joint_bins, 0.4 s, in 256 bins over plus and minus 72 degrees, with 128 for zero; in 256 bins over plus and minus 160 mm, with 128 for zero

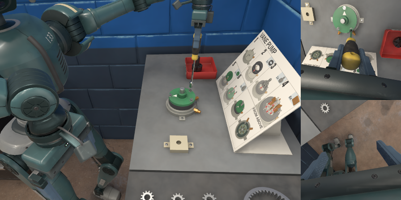R joints -28 138 38 121 -53 70 -128, 365 -210 245, 0 0 -100, 0 -100 0, 110. L joints 102 60 -83 79 101 -105 29, 491 377 272, 0 -14 -99, -11 98 -14, 32. Torso joints 428. Base. Camera 618 -360 636, -31 69 -66, 93 37 -6

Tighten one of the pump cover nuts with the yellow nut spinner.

128 128 128 128 128 128 128 255 125 129 128 130 127 131 129 0 128 128 128 128
